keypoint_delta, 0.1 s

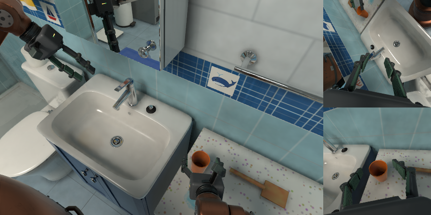R 142 743 328, 9 57 81, 99 1 -12, 104. L -283 524 565, 53 85 4, -85 53 -1, 55. Camera 857, -1 79 61, 100 1 0

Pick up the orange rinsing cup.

R501528512 L500500500
